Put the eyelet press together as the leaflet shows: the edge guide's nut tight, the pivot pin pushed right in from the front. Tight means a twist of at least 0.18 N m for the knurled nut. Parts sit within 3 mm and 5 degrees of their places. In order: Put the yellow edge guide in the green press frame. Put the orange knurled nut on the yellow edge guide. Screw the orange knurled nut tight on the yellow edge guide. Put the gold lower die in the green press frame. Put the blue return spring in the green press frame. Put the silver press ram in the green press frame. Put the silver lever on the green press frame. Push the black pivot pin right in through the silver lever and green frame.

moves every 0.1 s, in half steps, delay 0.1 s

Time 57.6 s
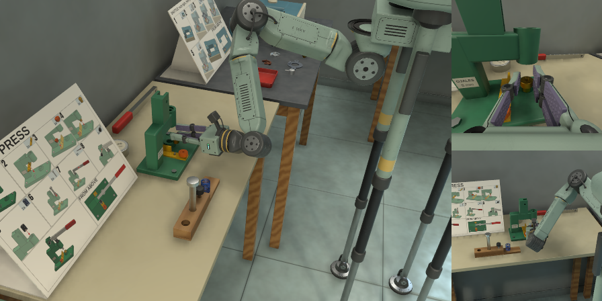C534 R475681535411517543544499590023e522606573

R490500506
R490500504
R490500504
R490500506
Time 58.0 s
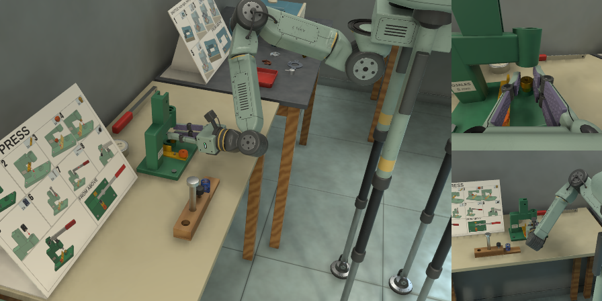C534 R472681536411517543544499590023e522606574

R490498506
R490498506
R490500504
R494504502
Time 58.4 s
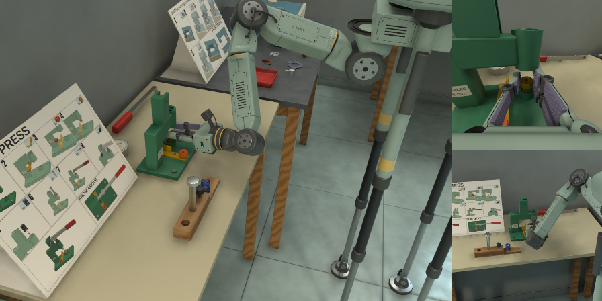C534 R470681537411517543544499590023e522606575

R498508502
R502512500
R502512500
R500512500
